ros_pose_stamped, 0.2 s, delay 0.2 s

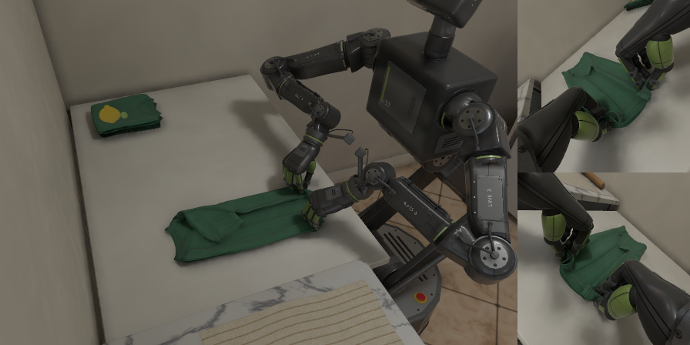R 381 6 18, 4 15 -99, 94 33 9, 1, tips 17 32 124, 22 49 125, 3 48 125, -12 47 121, -28 49 109. L 385 117 16, 4 -15 -99, -94 34 -9, 1, tips 15 -40 124, 22 -53 126, 4 -61 123, -12 -51 121, -27 -53 110. Base. Camera 866 820 899, -30 -69 -66, -92 38 2
right_pose: {position: {x: 0.3811, y: 0.0056, z: 0.0179}, orientation: {x: -0.573, y: -0.816, z: -0.073, w: 0.025}}
right_gripper: {position: 0.0013}
right_thumb: {thumb_x: 0.0168, thumb_y: 0.0324, thumb_z: 0.1240}
right_index: {index_x: 0.0216, index_y: 0.0492, index_z: 0.1253}
right_middle: {middle_x: 0.0034, middle_y: 0.0483, middle_z: 0.1246}
right_ring: {ring_x: -0.0121, ring_y: 0.0469, ring_z: 0.1213}
right_little: {little_x: -0.0277, little_y: 0.0486, little_z: 0.1092}
left_pose: {position: {x: 0.3846, y: 0.1168, z: 0.0165}, orientation: {x: 0.569, y: -0.818, z: 0.074, w: 0.026}}
left_gripper: {position: 0.0014}
left_thumb: {thumb_x: 0.0149, thumb_y: -0.0405, thumb_z: 0.1243}
left_index: {index_x: 0.0223, index_y: -0.0527, index_z: 0.1264}
left_middle: {middle_x: 0.0037, middle_y: -0.0610, middle_z: 0.1233}
left_ring: {ring_x: -0.0121, ring_y: -0.0515, ring_z: 0.1213}
left_little: {little_x: -0.0273, little_y: -0.0535, little_z: 0.1095}
base: {forward: 0.0000, left: 0.0000, turn_left: 0.000}

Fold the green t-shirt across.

right_pose: {position: {x: 0.3887, y: 0.0047, z: 0.0271}, orientation: {x: -0.574, y: -0.815, z: -0.070, w: 0.028}}
right_gripper: {position: 0.0000}
right_thumb: {thumb_x: 0.0198, thumb_y: 0.0693, thumb_z: 0.1069}
right_index: {index_x: 0.0180, index_y: 0.0278, index_z: 0.1150}
right_middle: {middle_x: 0.0050, middle_y: 0.0387, middle_z: 0.1199}
right_ring: {ring_x: -0.0129, ring_y: 0.0476, ring_z: 0.1219}
right_little: {little_x: -0.0276, little_y: 0.0491, little_z: 0.1084}
left_pose: {position: {x: 0.3912, y: 0.1176, z: 0.0274}, orientation: {x: 0.570, y: -0.818, z: 0.071, w: 0.028}}
left_gripper: {position: 0.0000}
left_thumb: {thumb_x: 0.0202, thumb_y: -0.0757, thumb_z: 0.1052}
left_index: {index_x: 0.0183, index_y: -0.0287, index_z: 0.1150}
left_middle: {middle_x: 0.0040, middle_y: -0.0561, middle_z: 0.1216}
left_ring: {ring_x: -0.0121, ring_y: -0.0516, ring_z: 0.1213}
left_little: {little_x: -0.0273, little_y: -0.0536, little_z: 0.1095}
base: {forward: 0.0002, left: -0.0001, turn_left: 0.000}
